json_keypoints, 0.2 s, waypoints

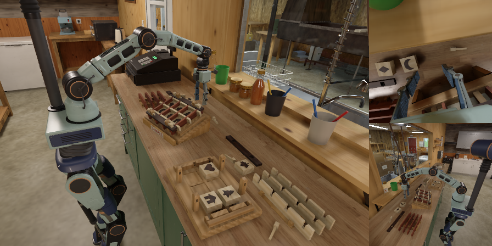R 680 98 103, 0 0 -100, 10 -99 0, 72. Base. Camera 71 -1022 650, 36 79 -49, 92 -40 2
{"arm": {"points": [680.7, 97.8, 223.0, 675.7, 143.6, 102.9, 685.1, 51.6, 103.1]}, "base": [0.0, 0.0, 0.000]}

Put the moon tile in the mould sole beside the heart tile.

{"arm": {"points": [680.1, 97.3, 223.8, 675.3, 143.2, 103.7, 684.6, 51.2, 103.8]}, "base": [1.8, 26.1, -0.001]}
